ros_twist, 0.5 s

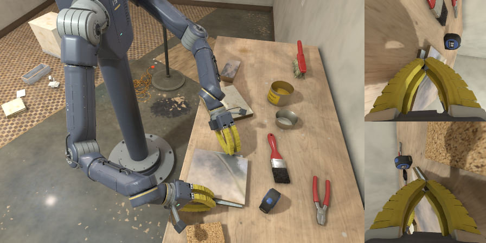R 536 -631 909, 84 19 -52, -50 -12 -86, 0. L 609 -430 909, 44 -68 -59, 32 -50 81, 0. Camera 493 -934 1640, -10 65 -75, 99 14 -1

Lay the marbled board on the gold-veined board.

right_twist: {linear: {x: 0.001, y: 0.001, z: 0.024}, angular: {x: 0.00, y: 0.00, z: 0.00}}
right_gripper: {position: 0.000}
left_twist: {linear: {x: 0.001, y: 0.000, z: 0.022}, angular: {x: 0.00, y: 0.00, z: 0.00}}
left_gripper: {position: 0.000}
